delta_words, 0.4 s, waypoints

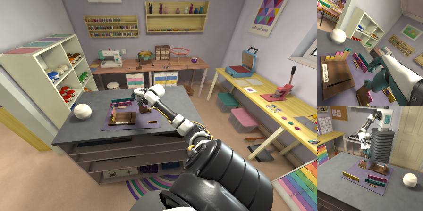R -150 509 630, -31 93 20, -69 -36 63, 31, tips 15 24 124, 24 70 125, 6 70 125, -10 40 66, -21 39 60. Base. Head -49 41. Camera 655, 0 66 75, 100 0 0

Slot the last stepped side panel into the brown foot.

R right 52 down 11 away 18 tipnear 15 cw 16 tipleft 12t500500500i500500500r500500500l500500500 B500500500 E501500
